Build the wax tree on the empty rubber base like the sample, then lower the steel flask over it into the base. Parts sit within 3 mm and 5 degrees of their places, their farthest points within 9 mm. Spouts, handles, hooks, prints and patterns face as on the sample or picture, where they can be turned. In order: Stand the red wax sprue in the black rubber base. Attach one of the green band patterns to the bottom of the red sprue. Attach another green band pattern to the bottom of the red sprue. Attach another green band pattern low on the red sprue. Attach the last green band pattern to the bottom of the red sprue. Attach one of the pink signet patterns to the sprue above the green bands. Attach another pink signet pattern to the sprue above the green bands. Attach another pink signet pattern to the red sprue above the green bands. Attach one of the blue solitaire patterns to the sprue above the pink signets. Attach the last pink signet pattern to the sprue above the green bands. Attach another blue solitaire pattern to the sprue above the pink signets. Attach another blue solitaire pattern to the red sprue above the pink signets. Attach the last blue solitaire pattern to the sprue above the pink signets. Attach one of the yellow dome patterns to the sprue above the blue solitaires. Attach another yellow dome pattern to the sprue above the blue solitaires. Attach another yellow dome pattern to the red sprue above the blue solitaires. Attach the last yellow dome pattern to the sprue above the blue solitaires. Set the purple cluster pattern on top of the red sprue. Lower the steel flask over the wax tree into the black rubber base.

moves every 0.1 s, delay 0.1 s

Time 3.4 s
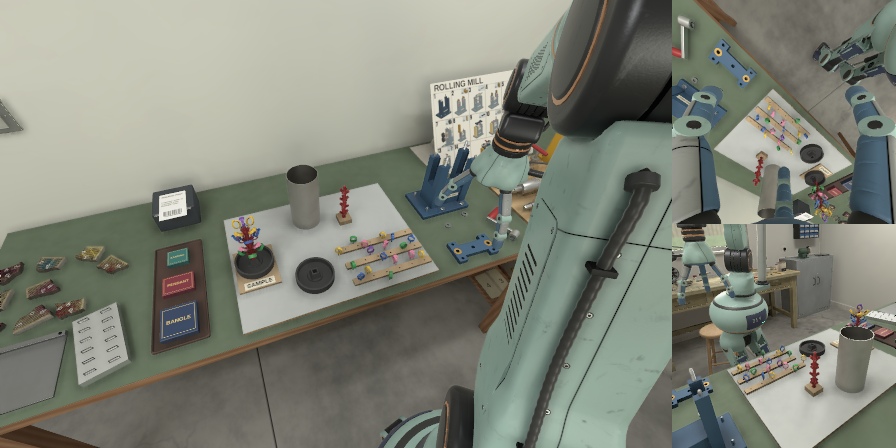C547 R572615366500600501419501442142t500418647i571541647m429541647e542514292

hold
B501497500
B502490500
B504482500
B505476500
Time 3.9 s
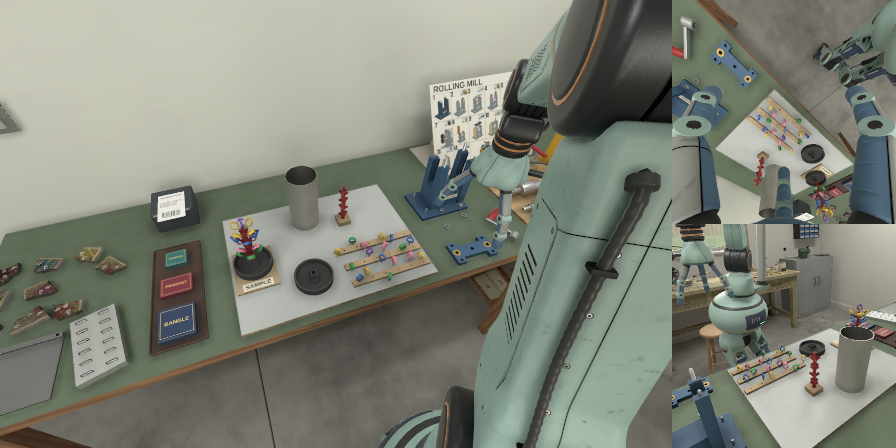C547 R572615366501600501419501442142t500418647i571541647m429541647e542514293

B505475499
B504479499
B503487500
hold
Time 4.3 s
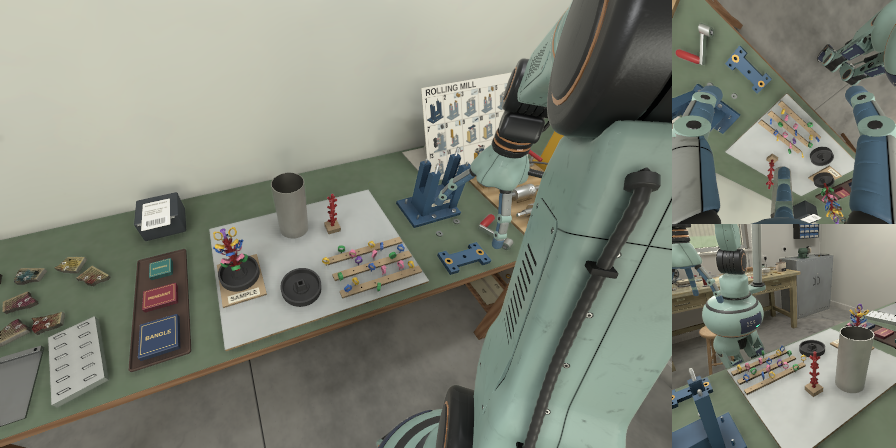C547 R571615365500600501419501442142t500418647i571541647m429541647e541514291

hold
hold
hold
hold
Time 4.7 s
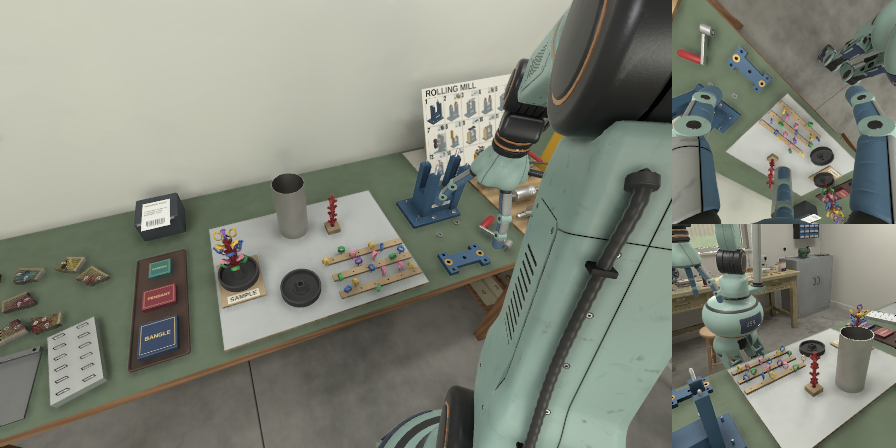C547 R572615366500600501419501442142t500418647i571541647m429541647e542514293

hold
hold
R493495504500501500500t500503500i497498500m503498500
R484491511500503500500t500512500i490494500m510494500
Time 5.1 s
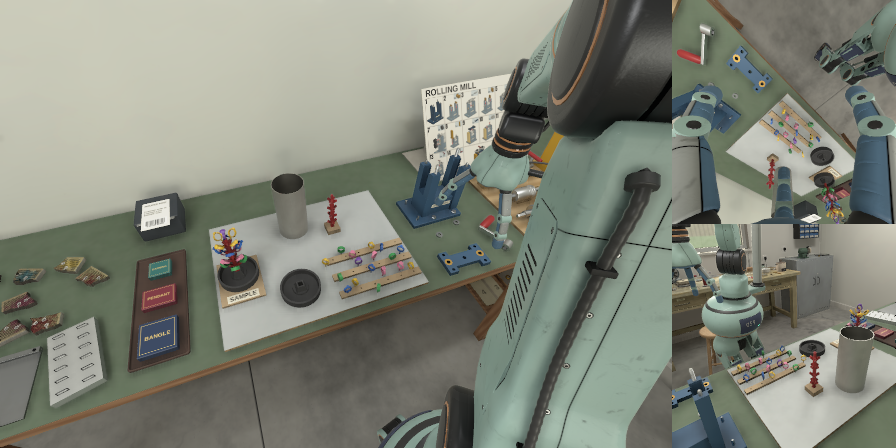C547 R572615366500600501419501442142t500418647i571541647m429541647e542514292

R472495519500505500500i490494500m510494500
R463501524500507500500t500510500i491495500m509495500
R458506527500508500500t500507499i491495499m509495499
R458509528500508500500t500506500i491495500m509495500
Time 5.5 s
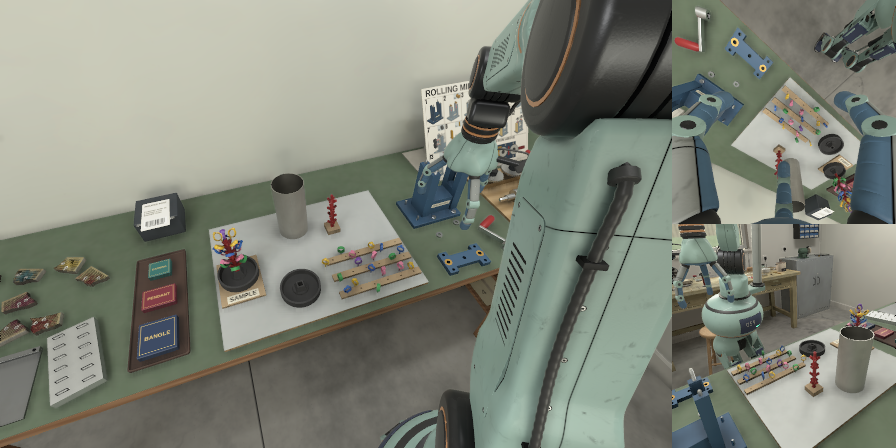C547 R560613373501600501415501448123t500430647i560535647m440535647e539515295

R458511528500508501500t500505500i490495500m509495500
R458512527500508501500t500506500i490494500m510494500
R458514528501509501500t500507500i490494500m510494500
R457515528501509500500t500508500i490494500m510494500
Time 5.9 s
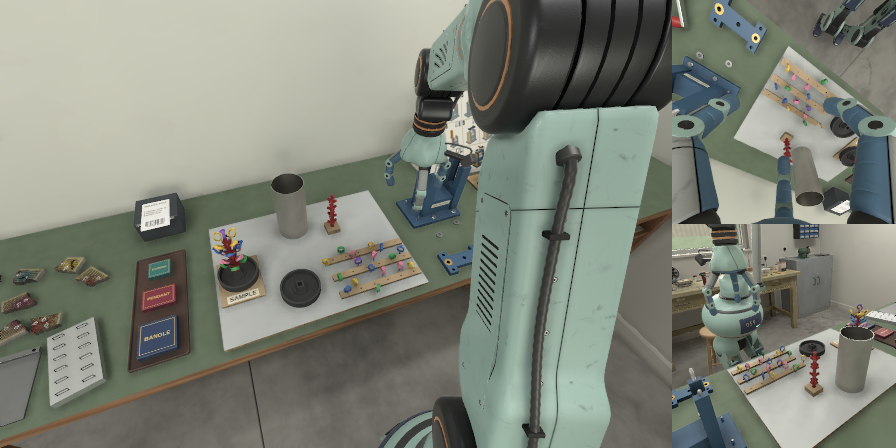C547 R539618387501600500408501460099t500438647i548528647m452528647e535520305

R458516527501508500500t500508500i490494500m510494500
R459517527500507501500t500508500i490494500m510494500
R460517527500507501500t500508500i490494500m511494500
R459519527501508501500t500508500i489494500m511494500
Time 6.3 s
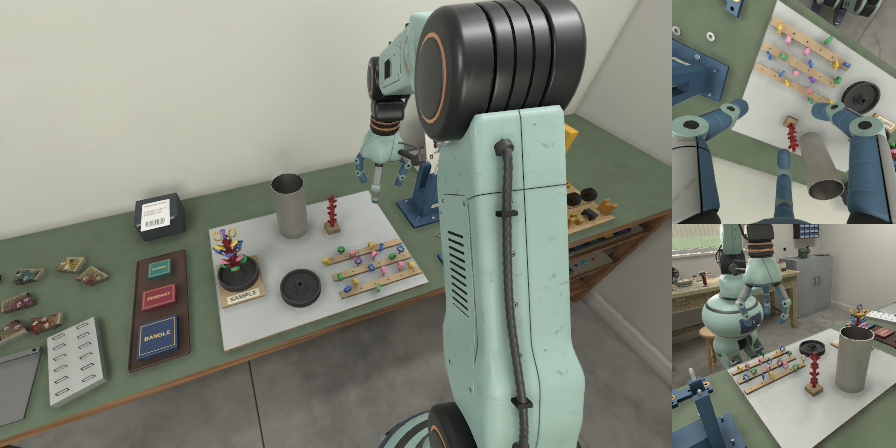C547 R521625398501600499404501472075t500448647i537521647m463521647e529528317

R460520527501508501500t500511500i489494500m511494500
R461522526501508500500t500512500i495497500m505497500
R467522523501507500500t500512500i495497500m505497500
R473521518501505501500t500512500
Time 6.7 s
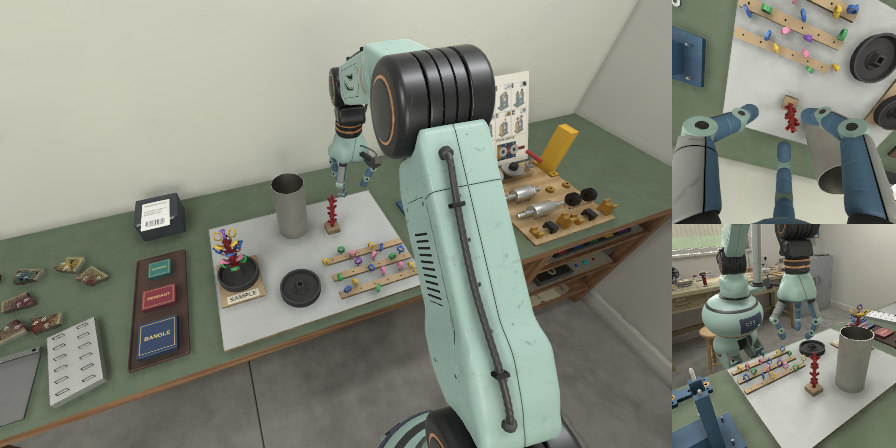C547 R503634410501600500401501483051t500461647i526515647m473515647e522540328

R482518512501503501500t500502500i495497499m505497499
R490515507500502500500t500506498i489494496m511494496
R496509504t500503499i497498499m503498499
Rt500509498i493496497m507496497
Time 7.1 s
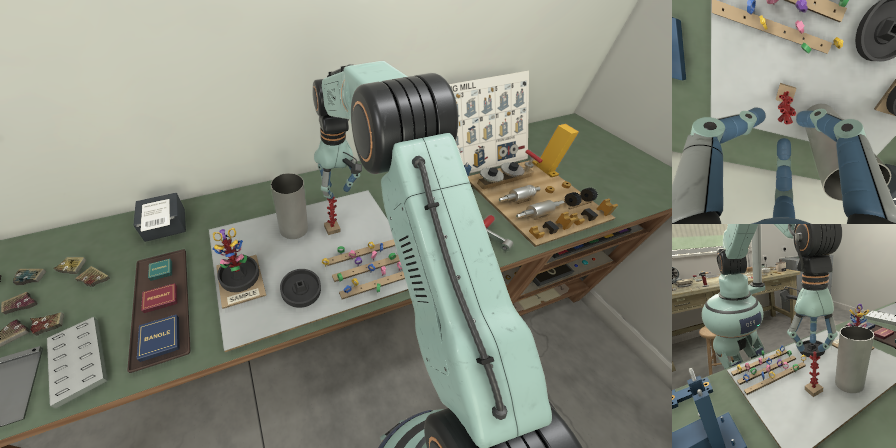C547 R496641414501600500401501488039t500467647i522512646m478512646e517550335

R500500500501500501500t500500501i504502501m497502501
Rt500500501i506503502m494503502
hold
R500501500
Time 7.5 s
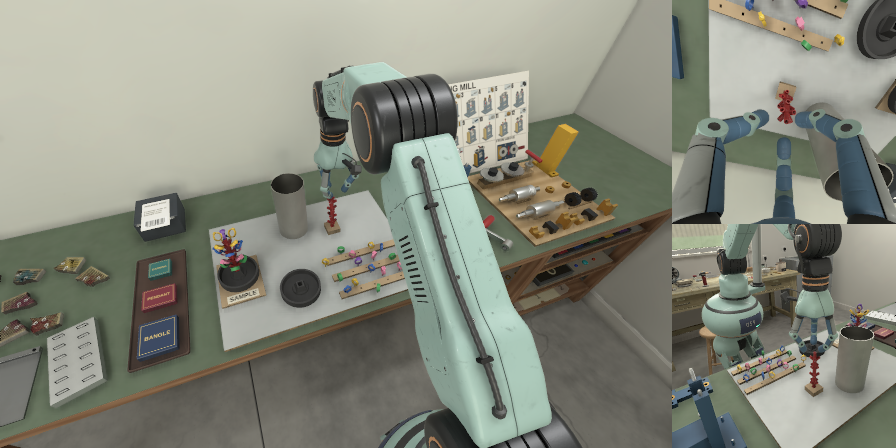C547 R496642415500600500401500488036t500472646i522512646m479512646e517550335

R497507500
R495514501
R496519501
R499521500
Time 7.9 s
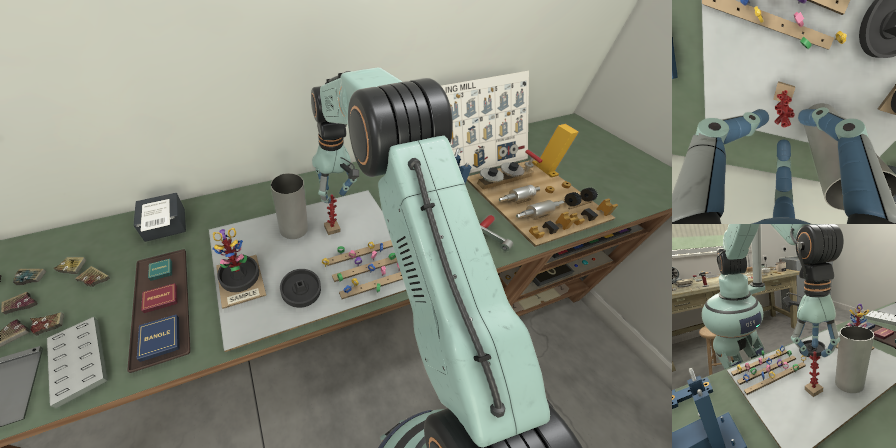C547 R494646415500600500401500488040t500472646i524514647m476514647e516552336

R501520500
R501517500
R500510500
hold
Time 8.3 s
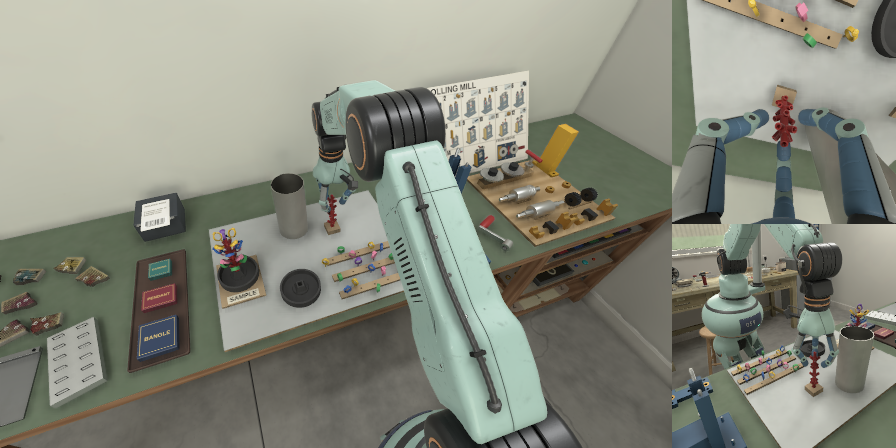C547 R495653415500600500401500488040t500472646i524514647m476514647e516555338

hold
Rt500505500i495498500m505498500
hold
Rt500505500i495498500m505498500
Rt500505500i495497500m505497500
